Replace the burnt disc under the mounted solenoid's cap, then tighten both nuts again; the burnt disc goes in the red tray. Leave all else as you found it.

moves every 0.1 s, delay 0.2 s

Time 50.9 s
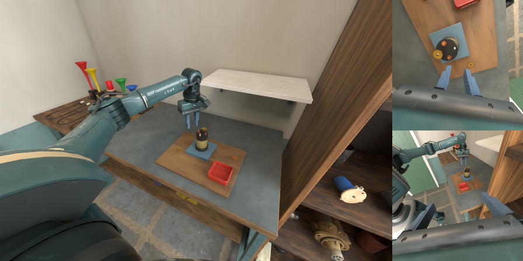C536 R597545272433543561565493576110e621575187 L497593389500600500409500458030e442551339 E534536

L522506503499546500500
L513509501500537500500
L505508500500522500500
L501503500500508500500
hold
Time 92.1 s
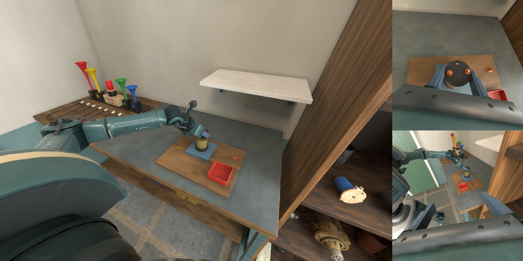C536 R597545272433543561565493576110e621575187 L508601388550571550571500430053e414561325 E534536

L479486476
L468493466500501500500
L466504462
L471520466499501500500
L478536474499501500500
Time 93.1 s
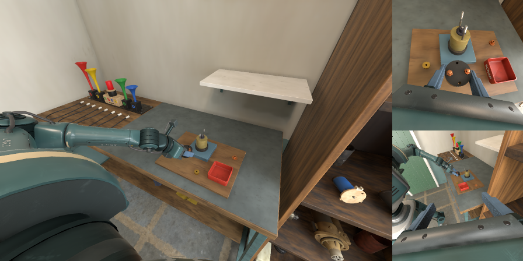C536 R597545272433543561565493576110e621575187 L491615368551571549569500428053e397550313 E534536

L500519500
L500508500500500500500
hold
hold
L500500500499500500511
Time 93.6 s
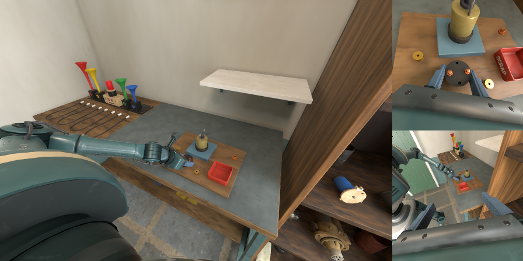C536 R597545272433543561565493576110e621575187 L491627368551570549569500428053e400557314 E534536

hold
L500500501500500500500
hold
hold
hold
L500494500
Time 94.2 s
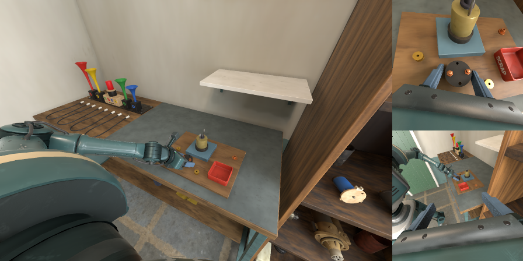C536 R597545272433543561565493576110e621575187 L491627368551571549569500428064e400557314 E534536

L499484500
L499472501500499500500
L500461501500496500500
L500453501500494500500
L500449502500492500500
L504450507500492500500
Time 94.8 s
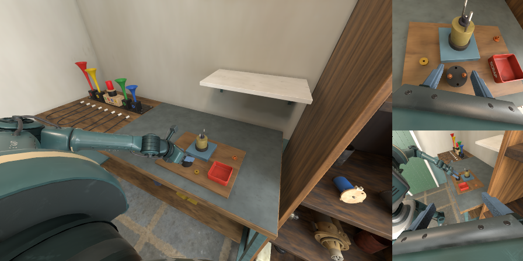C536 R597545272433543561565493576110e621575187 L491614368549571551572500430064e397550313 E534536

L511454514500492500500e509502510
L521466523501492500500e522514521
L531483532501492500500
L534498534500492500500
L527508528500493500500
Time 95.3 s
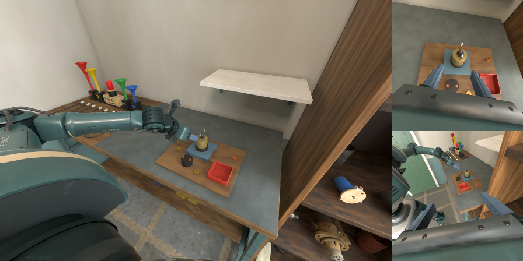C536 R597545272433543561565493576110e621575187 L495593373542570557580500440064e401550317 E534536

L516510517501495500500
L507506508501497500500
hold
hold
hold
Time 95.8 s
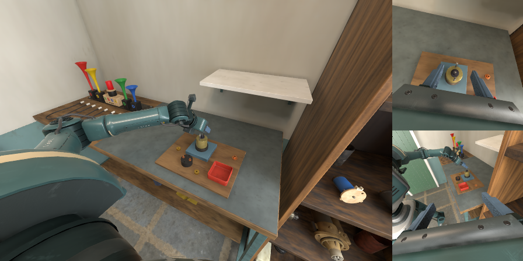C536 R597545272433543561565493576110e621575187 L506594385536571561586500449064e416560327 E534536

L502508504500500500464
L504516508
L504520508
L502519505
L501515502
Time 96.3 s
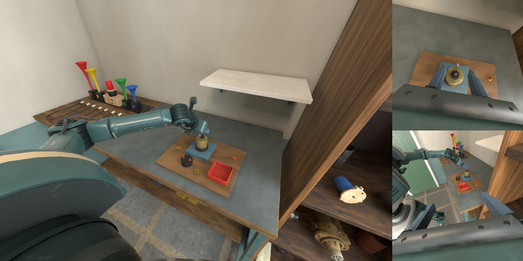C536 R597545272433543561565493576110e621575187 L507599387536571561586500449041e418563327 E534536

L500511501
L500506500
hold
hold
L500500500500500500472
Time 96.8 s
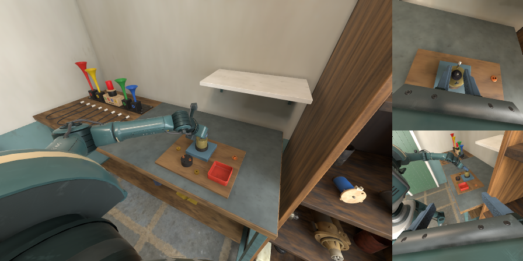C536 R597545272433543561565493576110e621575187 L508604388536570561586500449028e418565327 E534536

hold
hold
hold
hold
hold
L500499500
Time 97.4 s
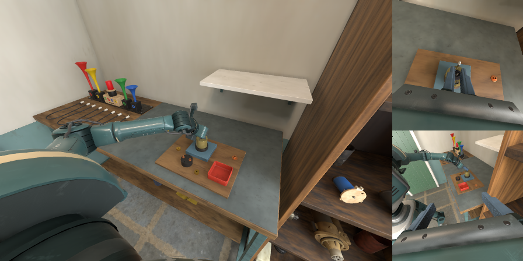C536 R597545272433543561565493576110e621575187 L508604388536570561586500449013e418565327 E534536

L500492500
L500484500
L500479500
L501479499500501500500
L503480494500504500500
L505484486500508500500
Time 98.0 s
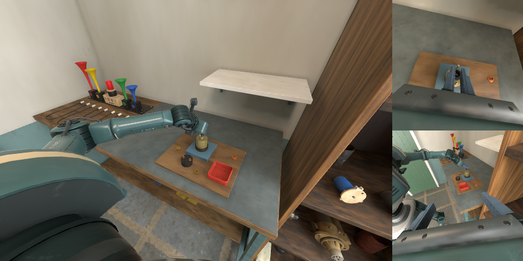C536 R597545272433543561565493576110e621575187 L508597388536570561586500449013e418562327 E534536

L510492473500512500500
L514501462500516500500
L516511457499517500500e490497495
L515517458499518500500
L515522459500518500500
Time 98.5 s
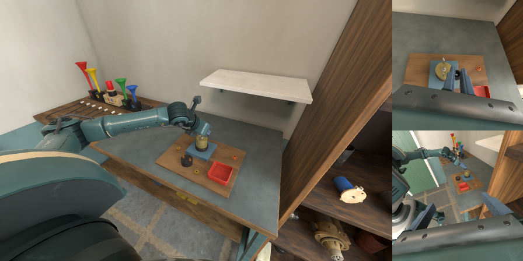C536 R597545272433543561565493576110e621575187 L513594373549571551572500431013e414560326 E534536

L513525460500518500500
L513527461499518499500
L513527461499517499500
L511523467500514500500
L508517474500511500500
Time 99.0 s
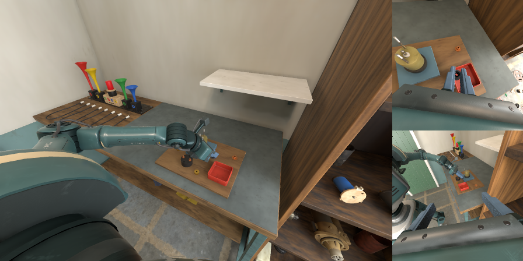C536 R597545272433543561565493576110e621575187 L520606354562571534549500413013e412562324 E534536

L505510485500507500500
hold
hold
hold
hold
hold
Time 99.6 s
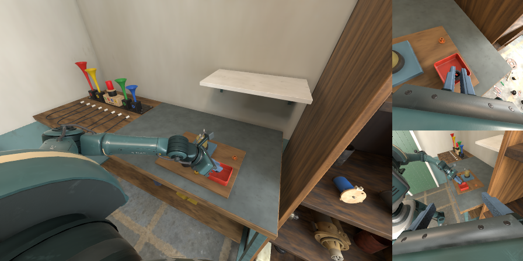C536 R597545272433543561565493576110e621575187 L524612345566571526536500407013e413565323 E534536

L506506507500499500500
L511512512500498500500
L512519512500498500500
L509521508
L505521504
L501518501e504505500
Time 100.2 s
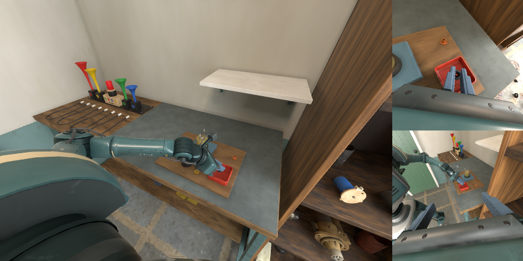C536 R597545272433543561565493576110e621575187 L527618350565571527539500408013e417569324 E534536

L499514500
L500509500
L500505500
hold
hold
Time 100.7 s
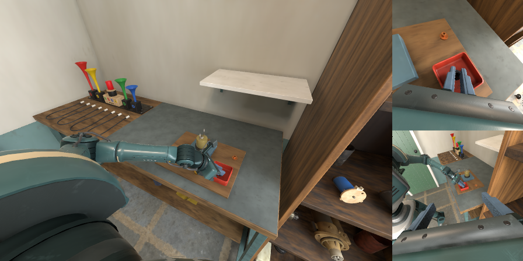C536 R597545272433543561565493576110e621575187 L528625351566570528539500408013e419572324 E534536

L500502500499499500519
L500501500
L500499500500500500500
L500496499
L500488500
L501480502
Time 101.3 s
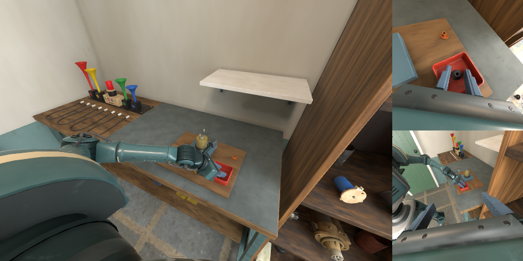C536 R597545272433543561565493576110e621575187 L528625350565570528539500408032e419572324 E534536

L507477510499499502500
L516479520499497504500
L526487532498496505500
L531496538498495505500
L530499537498495505500
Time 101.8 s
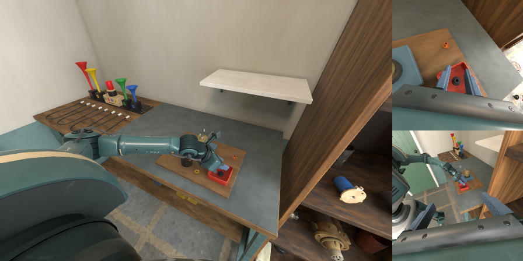C536 R597545272433543561565493576110e621575187 L532616356562573528542500409032e427571329 E534536

L525500530498496504500e537499511
L514500518
hold
hold
L500500500
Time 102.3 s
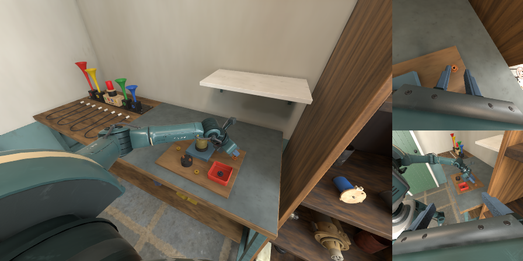C536 R597545272433543561565493576110e621575187 L544615370556578529547499412032e441571333 E534536

L501502501
L503510504
L506518507
L508522507
L508521506
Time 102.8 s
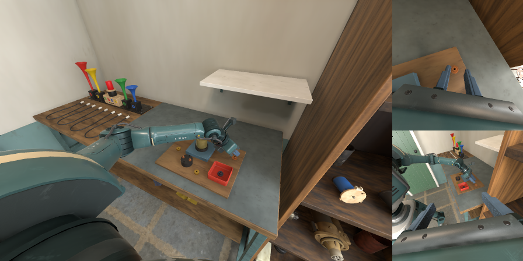C536 R597545272433543561565493576110e621575187 L545618372556578529547499412032e443573333 E534536

L506517504
L504511502501500501500
L503506501
hold
hold
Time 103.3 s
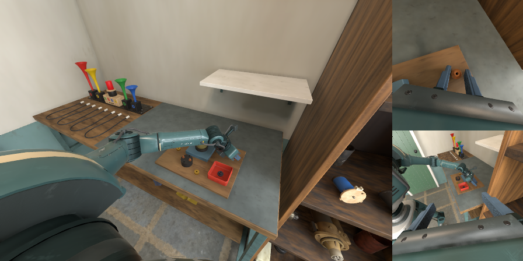C536 R597545272433543561565493576110e621575187 L548627374555578530547500412032e448576332 E534536

hold
L499500500500500500468
hold
L500500500
hold
hold
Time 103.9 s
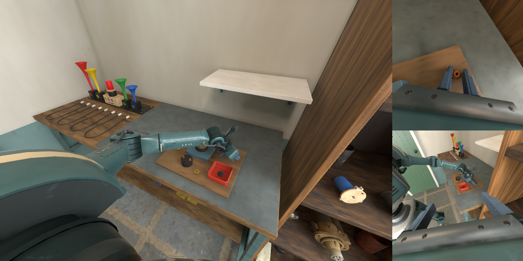C536 R597545272433543561565493576110e621575187 L548627374555578530547500412014e448576332 E534536

hold
L500494500500499499500
L500484501500498499500
L498471502500495500500
L494459503500491500500
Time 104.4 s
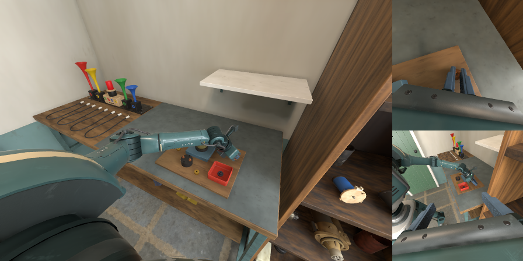C536 R597545272433543561565493576110e621575187 L548624374555577531548500412012e447575332 E534536

L486455506500488500500
L475458510500487500500
L466465513500487500500
L461470515500487500500e473483500
L457473515499487501500e472481499
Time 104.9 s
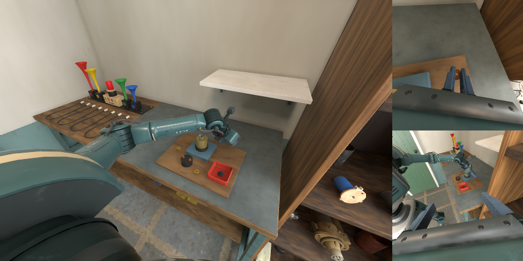C536 R597545272433543561565493576110e621575187 L538603378548577541565500424012e440568334 E534536

L455476515499487501500
L454482516500487500500
L453490517500488500500
L460500514500489500500
L475510509500492500500
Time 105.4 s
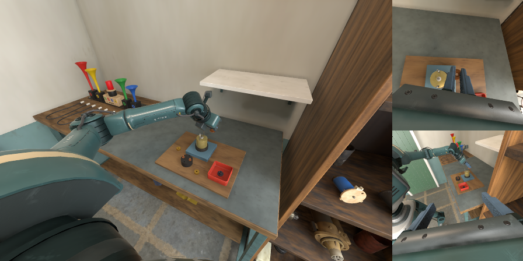C536 R597545272433543561565493576110e621575187 L517592385539578550579500439012e428561333 E534536

L489517504500495501500
L496519501
L500514500
hold
hold
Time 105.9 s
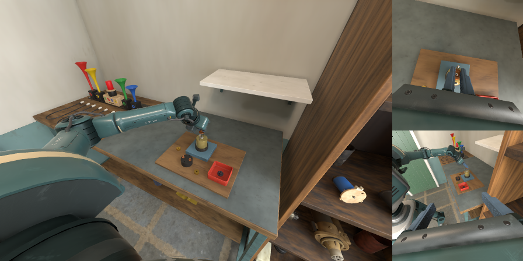C536 R597545272433543561565493576110e621575187 L507598388532578554585500448012e421560329 E534536

L500500500
hold
L500501500
L500504500
L500506500
L500506499
L500504499
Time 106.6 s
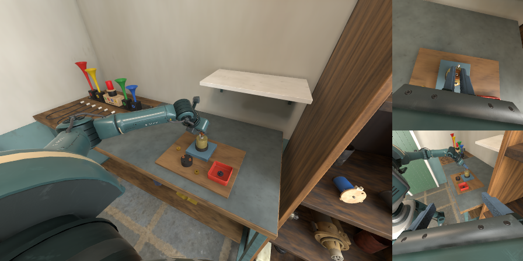C536 R597545272433543561565493576110e621575187 L508600388532578554585500448012e421561329 E534536

hold
hold
L499500500500500500500
hold
L499502500
L499505500
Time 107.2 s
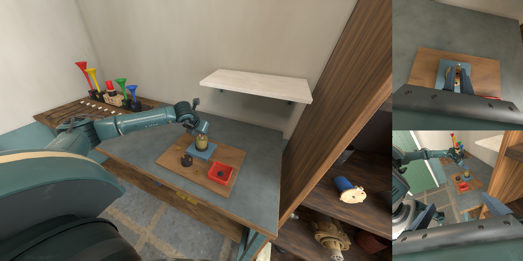C536 R597545272433543561565493576110e621575187 L508602388533578554585500448012e420562329 E534536

L499508500
L499509500
L499508500
hold
hold
